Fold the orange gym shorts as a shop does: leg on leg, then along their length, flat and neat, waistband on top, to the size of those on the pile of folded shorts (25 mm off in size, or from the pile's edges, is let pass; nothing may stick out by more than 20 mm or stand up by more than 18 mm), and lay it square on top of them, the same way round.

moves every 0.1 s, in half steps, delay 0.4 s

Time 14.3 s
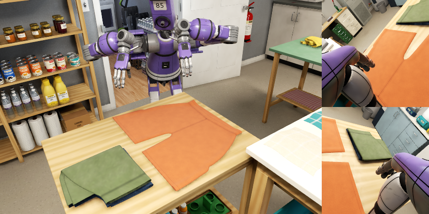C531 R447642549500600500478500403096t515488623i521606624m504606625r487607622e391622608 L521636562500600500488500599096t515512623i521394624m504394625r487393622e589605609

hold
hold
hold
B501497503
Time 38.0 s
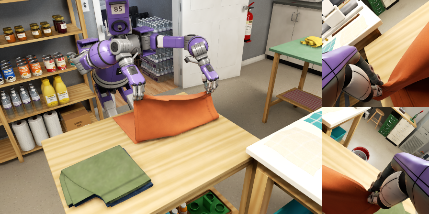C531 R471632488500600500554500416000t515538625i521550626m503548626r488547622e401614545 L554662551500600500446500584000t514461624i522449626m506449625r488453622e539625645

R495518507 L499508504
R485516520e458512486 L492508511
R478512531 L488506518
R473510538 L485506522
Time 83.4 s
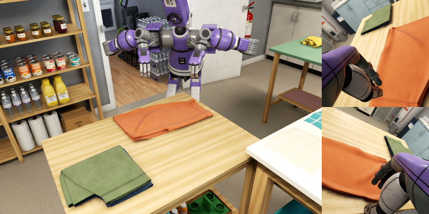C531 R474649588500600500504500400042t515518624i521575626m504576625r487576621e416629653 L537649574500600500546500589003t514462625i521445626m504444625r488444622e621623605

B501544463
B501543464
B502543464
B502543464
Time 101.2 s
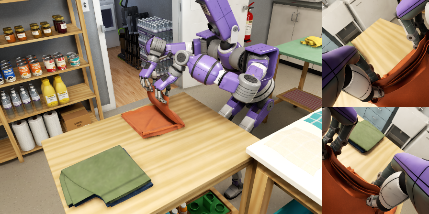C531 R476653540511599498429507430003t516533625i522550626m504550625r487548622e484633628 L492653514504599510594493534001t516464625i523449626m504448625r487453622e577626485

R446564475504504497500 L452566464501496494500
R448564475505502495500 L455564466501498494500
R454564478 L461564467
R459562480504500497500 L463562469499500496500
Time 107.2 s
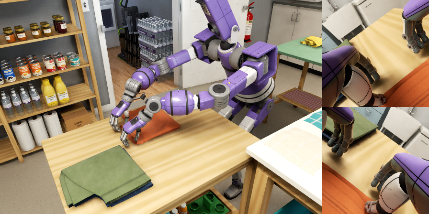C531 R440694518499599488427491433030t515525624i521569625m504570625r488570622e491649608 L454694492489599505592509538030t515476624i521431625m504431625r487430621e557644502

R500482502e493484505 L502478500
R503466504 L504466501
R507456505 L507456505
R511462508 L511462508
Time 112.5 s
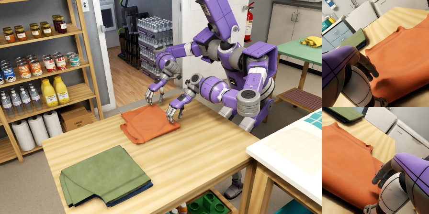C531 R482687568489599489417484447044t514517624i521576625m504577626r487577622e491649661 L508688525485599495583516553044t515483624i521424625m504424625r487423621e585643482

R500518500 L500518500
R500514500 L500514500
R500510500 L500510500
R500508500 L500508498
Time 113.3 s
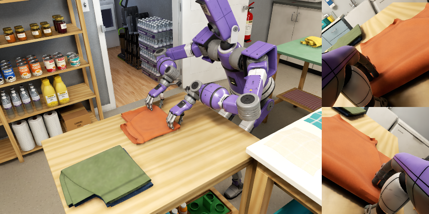C531 R482695568488599489417484447044t514517624i521576625m504576625r487577622e492652661 L508695525484599495583516553044t515483624i521424625m504424625r487423621e586647483

Rt501502500i500497500m500497500r500497500 Lt499497500i500502500m500502500r500503500
R498506498500500502500t500505500i500495500m500495500r500495500 L498506498498500500500t500495500i500505500m500505500r500505500
R496506499499500504500m500495500r500495500 L495506497496500503500t500495500i500506500
R493504497497500505500i500495500m500495500r500495500 L495504495497500505500t500495500m500505500r500505500
R493504497497500505500t500504500i500495500m500495500r500495500 L495504497497500505500t500496500i500505500m500505500r500505500
R493504497497500505500i500495500m500494500r500495500 L495504497497500505500t500496500i500506500m500505500r500505500e500498500
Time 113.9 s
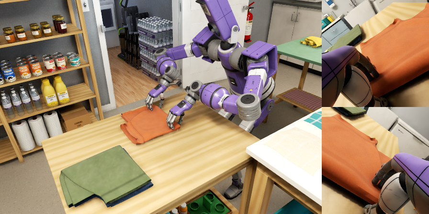C531 R482695568488599489417484447041t515518624i521574625m504574625r487574622e492652661 L508695525484599495583516553041t515481624i521426625m504426625r487426621e586647483

R496504499497500505500t500504500i500495500m500495500r500495500 L495504497497500505500t500496500i500506500m500505500r500505500
R496504499497500505500t500504500i500495500m500494500r500495500 L495506497497500505500t500495500i500506500m500505500r500505500
R495504497499500504500t500504500i500494500m500494500r500495500 L495506495497500505500t499495500i500507500m500505500r500505500
R493506497499500504500t500504500i500494500m500494499r500495500 L495506495497500505500t499494500i500507500m500505500r500505500
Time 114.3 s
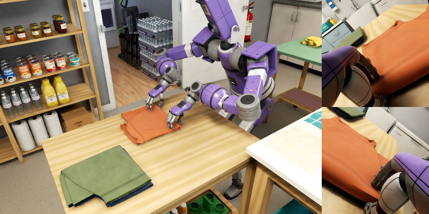C531 R480695567485598486418480447032t515522624i521569625m504569626r488568622e493653662 L507695524481598492583520552031t515477624i521432626m504431625r487432621e586648483

R493506497497500505500t500505500i500494500m500493499r500495500 L493506495497500505500t499494500i500508500m500505500r500505500
R493506497497502505500t500505500i500493499m500494499r500495500 L493506495497500505500t500493500i500509499m500506500r500505500
R492506497497502505500t500506500i500493500m500494500r500495500 L493506495497500505500t500497500i500510499m500506500r500505500
R492506497497500505500t500502499i500493499m500494499r500494500 L495506495497500505500t500497499i500510498m500506499r500505500
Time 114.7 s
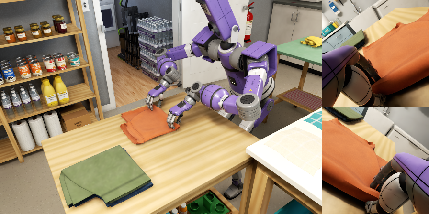C531 R480695566482597485418476447024t515525624i521563626m504563626r488562622e493653662 L506695524477597490582524552023t515475625i521438626m504437626r487438622e586648483

R492506497497500507500t500502499i500492499m500493499r500494500 L495506495497500505500i499510498m500507499r500505500
R492506497i500491499m500493499r500494500 L493508495497500505500r500506500
R493508497499500504500m500493499r500494500 L493508495i499503499m500506500r500506500
R493508497t499504500i499492498m500493499 L495508495498500502500m500506499r500506500
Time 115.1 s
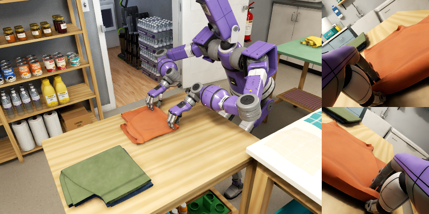C531 R479694566479596482419472448018t515525625i521558626m504558626r487555622e493654662 L505694523474596488581528551016t516475626i522445627m504443626r487444622e586648483

Rm500493499 Lm500506499
Rt500508499m501498499 Lt500493499i500504499m500501499
Rt500514498i499493498m501496498 Lt500488498i500507498m500502498
Rt501519496i499491496m501495497 Lt501484496i499509496m500504497
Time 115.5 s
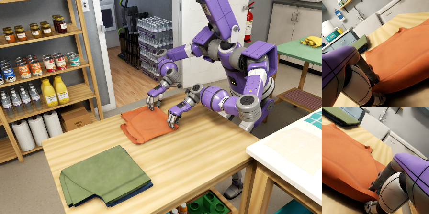C531 R478694565476595481420469448014t515523625i521551626m504552626r487548622e494655662 L504694522472595487580531551011t515475625i521448626m504448626r487450622e586649483

Lt501484496i499509496m500505498
hold
hold
R498496500 L500496500
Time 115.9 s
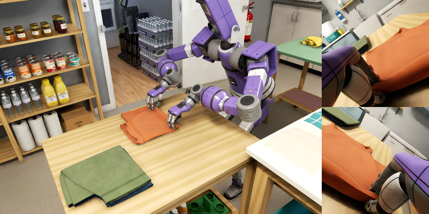C531 R478694565476595481420469448008t516526625i521548625m504550626r487547622e494655662 L503695522471595487580532550007t516471625i521450626m504449625r487452622e587649483

R498486500 L500486498
R496472499e492482497 L497472496
R493462497 L495462495e493474497
R491452493 L493450495i499509497e492468497
R489442492 L489440494e492464497
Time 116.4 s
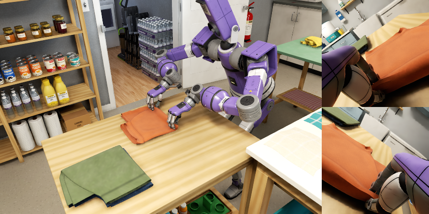C531 R478694565476595481420469448006t516527624i521548625m504549625r487547622e493654662 L503694522471595487580531550005t516470624i521449625m504450625r487452622e586649483

R486434490 L486434490e493466497
R482428488 L482428488i499510496m501505498e492462497
R480426489 L482426486t501486496e490456499
R478420487 L478420487
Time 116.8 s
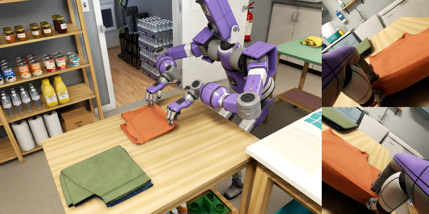C531 R476685564476595481420469449005t516528624i521549625m504549625r487548622e491649661 L502685521471595487580531551005t516470624i521449626m504450625r487452622e585643482

R478416485 L478418485
R475416483 L476416485
R475418483 L478418485
R476418485e490460475 L475416483e489454506
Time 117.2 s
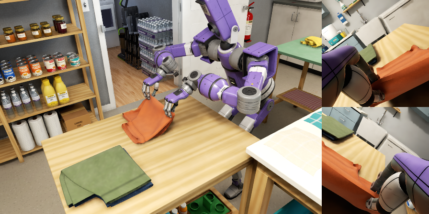C531 R472671562476595481420469449005t516528624i521549625m504549625r487548622e488643658 L499671519472595487580531551005t516470624i522450625m504450626r487452622e584634482

R478424485e491460477 L478422485e489456508
R480428487 L480428487e489462508
R482434488 L482436488e491466507
R484436490498500502500 L484438488
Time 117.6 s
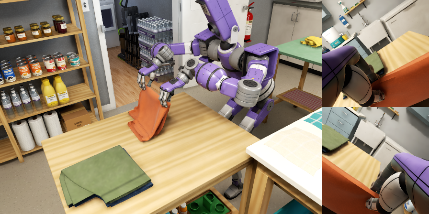C531 R468654558476595481420470449005t516528624i521549625m504549625r487548622e486636652 L494654516472595487580531551005t516470624i522451625m504450626r487452622e582626483

R489448494 L489446492
R491454495 L491452493
R493460495 L495460497
R497468496 L498470498
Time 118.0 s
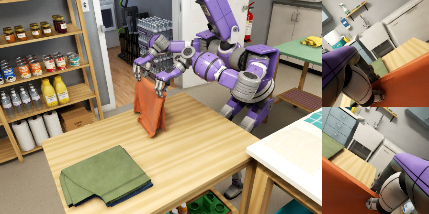C531 R464640556476595481420469448005t516528624i521549625m504549625r487548622e485629648 L490640513472595487580531551005t516470624i522451625m504450626r487452622e580619484

R498478500 L500476500
R500484500 L500482500
hold
hold
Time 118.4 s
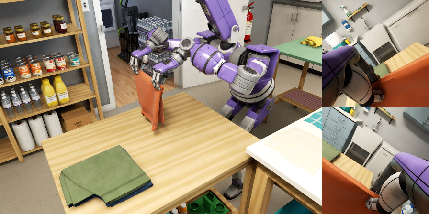C531 R462631555475595480420469449005t516528624i521549625m504549625r487548622e484625645 L488631512472595487581531551005t516470624i522450625m504450626r487452622e578615486

hold
hold
hold
hold
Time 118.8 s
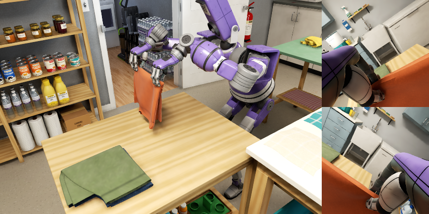C531 R462628555475595481420469449005t516528624i521549625m504549625r487548622e484624644 L488628512472595487580531551005t516470624i522450625m504450626r487452622e578614486

hold
hold
hold
hold
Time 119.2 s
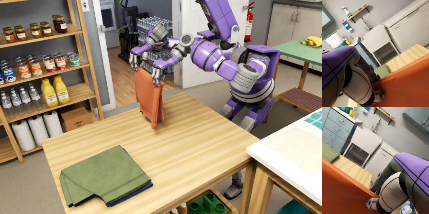C531 R462628555475595480420469449005t516528624i521549625m504549625r487548622e484624644 L488628512472595487580531551005t516470624i522450625m504450626r487452622e578614486

hold
hold
hold
hold
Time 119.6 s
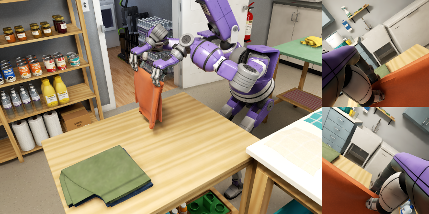C531 R462628555475595480420469449005t516528624i521549625m504549625r487548622e484624644 L488628512472595487580531551005t516470624i522450625m504450626r487452622e578614486

hold
hold
hold
hold
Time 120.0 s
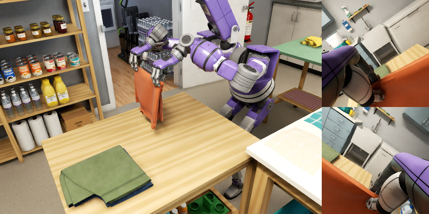C531 R462628555475595480420469449005t516528624i521549625m504549625r487548622e484624644 L488628512472595487580531551005t516470624i522450625m504450626r487452622e578614486

hold
hold
hold
hold
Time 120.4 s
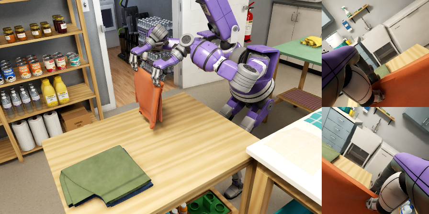C531 R462628555475595480420469449005t516528624i521549625m504549625r487548622e484624644 L488628512472595487580531551005t516470624i522450625m504450626r487452622e578614486

hold
hold
hold
hold
